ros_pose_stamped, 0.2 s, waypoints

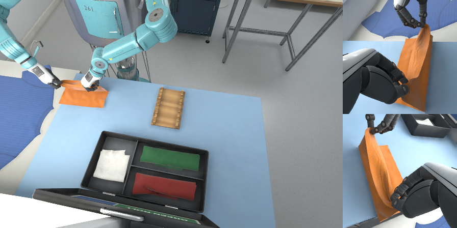R 409 -188 940, -33 4 -94, 71 67 -22, 0, tips 15 44 122, 22 51 124, 4 54 124. L 406 10 952, -33 -5 -94, -67 72 19, 0, tips 15 -44 122, 22 -56 125, 4 -55 124. Base. Camera 894 441 1683, -46 -4 -89, -14 99 3
right_pose: {position: {x: 0.4090, y: -0.1883, z: 0.9403}, orientation: {x: -0.406, y: -0.898, z: 0.048, w: 0.161}}
right_gripper: {position: 0.0000}
right_thumb: {thumb_x: 0.0147, thumb_y: 0.0442, thumb_z: 0.1216}
right_index: {index_x: 0.0217, index_y: 0.0513, index_z: 0.1237}
right_middle: {middle_x: 0.0039, middle_y: 0.0537, middle_z: 0.1239}
left_pose: {position: {x: 0.4062, y: 0.0095, z: 0.9523}, orientation: {x: 0.374, y: -0.912, z: -0.039, w: 0.164}}
left_gripper: {position: 0.0000}
left_thumb: {thumb_x: 0.0151, thumb_y: -0.0439, thumb_z: 0.1218}
left_index: {index_x: 0.0215, index_y: -0.0564, index_z: 0.1249}
left_middle: {middle_x: 0.0039, middle_y: -0.0549, middle_z: 0.1242}
base: {forward: 0.0000, left: 0.0000, turn_left: 0.000}

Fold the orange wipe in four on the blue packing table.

right_pose: {position: {x: 0.3965, y: -0.1883, z: 0.9484}, orientation: {x: -0.407, y: -0.903, z: 0.031, w: 0.130}}
right_thumb: {thumb_x: 0.0172, thumb_y: 0.0554, thumb_z: 0.1169}
right_index: {index_x: 0.0205, index_y: 0.0440, index_z: 0.1200}
right_middle: {middle_x: 0.0045, middle_y: 0.0505, middle_z: 0.1226}
left_pose: {position: {x: 0.3914, y: 0.0091, z: 0.9602}, orientation: {x: 0.375, y: -0.917, z: -0.029, w: 0.135}}
left_thumb: {thumb_x: 0.0167, thumb_y: -0.0560, thumb_z: 0.1168}
left_index: {index_x: 0.0204, index_y: -0.0452, index_z: 0.1206}
left_middle: {middle_x: 0.0044, middle_y: -0.0520, middle_z: 0.1229}
base: {forward: 0.0001, left: 0.0001, turn_left: 0.000}
